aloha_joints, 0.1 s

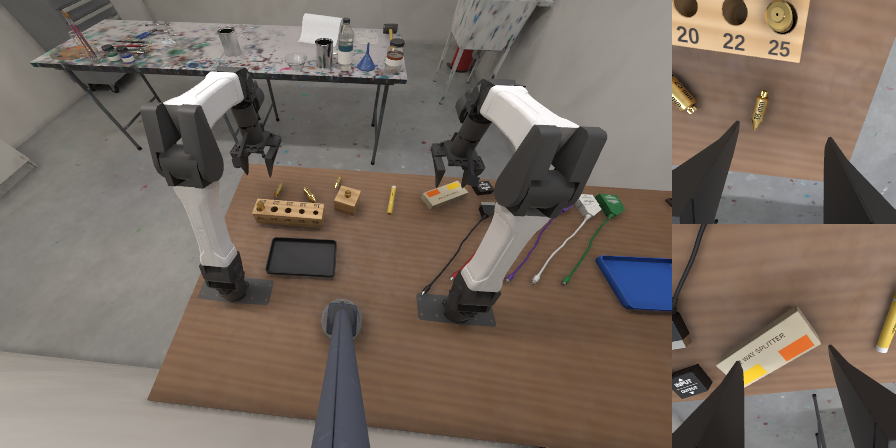R joints 1 22 77 79 91 -3, 395 -296 922, 3 -1 -100, -7 100 -1, 75. L joints 0 26 73 83 88 -4, 394 296 919, -4 -3 -100, 8 100 -3, 75. Camera -91 6 1431, 53 5 -85, 9 -100 0
[0.008, 0.452, 1.282, 1.442, 1.542, -0.070, 1.00, 0.024, 0.392, 1.347, 1.374, 1.584, -0.044, 1.00]

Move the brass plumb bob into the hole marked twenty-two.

[0.037, 0.325, 1.413, 1.414, 1.552, -0.068, 0.60, 0.024, 0.392, 1.347, 1.374, 1.584, -0.044, 1.00]
